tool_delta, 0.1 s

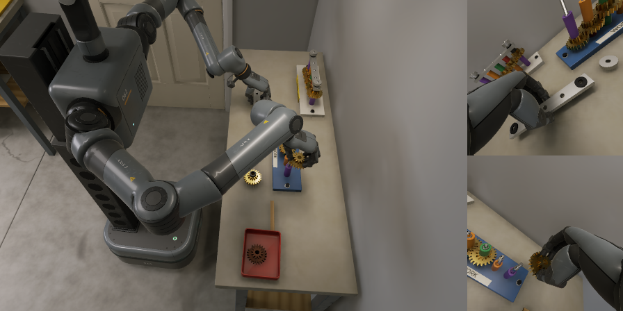R 195 806 558, 1 100 0, 100 -1 -3, 28, tips 13 24 123, 25 67 124, 6 70 124, -14 64 121. L 96 955 924, 0 100 0, -100 0 5, 20, tips 16 -27 124, 25 -64 125, 6 -64 125, -14 -65 120. Base. Camera 981, 0 82 57, 100 0 0

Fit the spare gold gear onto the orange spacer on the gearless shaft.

R549494500500500491485t508535487i499482494m500490497r500500500 L500500500500500500485t504472491i499516494m500508497r499502500 B500500500
